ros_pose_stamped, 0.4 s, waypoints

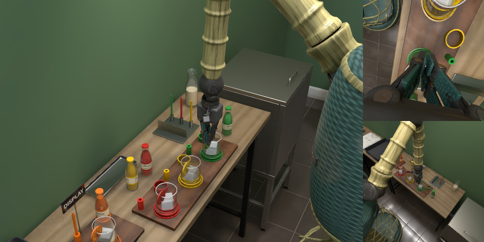R 483 -402 965, 1 0 -100, 91 -42 0, 3. Base. Camera 463 911 1946, 8 -82 -57, -100 -9 0
pose: {position: {x: 0.4826, y: -0.4022, z: 0.9653}, orientation: {x: 0.842, y: 0.539, z: 0.003, w: 0.001}}
gripper: {position: 0.0034}
base: {forward: 0.0000, left: 0.0000, turn_left: 0.000}

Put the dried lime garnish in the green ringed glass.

pose: {position: {x: 0.4831, y: -0.4017, z: 0.9653}, orientation: {x: 0.842, y: 0.539, z: 0.002, w: 0.001}}
gripper: {position: 0.0180}
